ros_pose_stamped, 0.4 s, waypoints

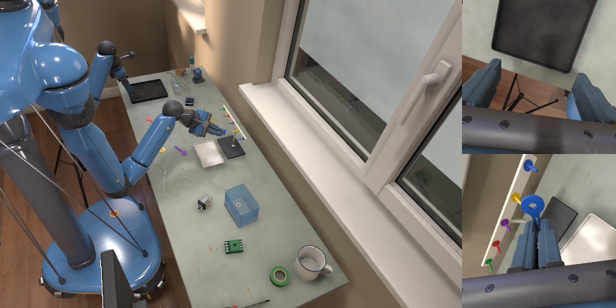R 551 -140 157, 76 -14 -64, -60 -55 -58, 8. L 343 424 101, 27 21 -94, 1 -98 -21, 94. Base. Camera 88 -947 1007, 38 58 -72, 87 -50 6
right_pose: {position: {x: 0.5510, y: -0.1402, z: 0.1568}, orientation: {x: -0.783, y: 0.454, z: -0.401, w: 0.141}}
right_gripper: {position: 0.0078}
left_pose: {position: {x: 0.3433, y: 0.4243, z: 0.1012}, orientation: {x: -0.985, y: 0.012, z: -0.134, w: 0.107}}
left_gripper: {position: 0.0940}
base: {forward: 0.0000, left: 0.0000, turn_left: 0.000}

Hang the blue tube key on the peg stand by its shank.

right_pose: {position: {x: 0.5526, y: -0.0364, z: 0.1363}, orientation: {x: -0.858, y: 0.130, z: -0.496, w: 0.038}}
right_gripper: {position: 0.0000}
left_pose: {position: {x: 0.3434, y: 0.4243, z: 0.1012}, orientation: {x: -0.985, y: 0.012, z: -0.135, w: 0.107}}
